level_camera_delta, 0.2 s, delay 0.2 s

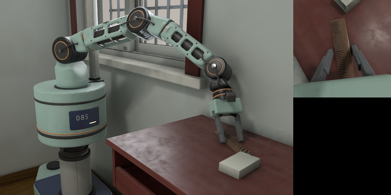R 257 344 791, 10 84 -54, -98 0 -19, 48. Camera 350, 0 26 97, 100 -1 0

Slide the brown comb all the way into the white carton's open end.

R500504500500500500490
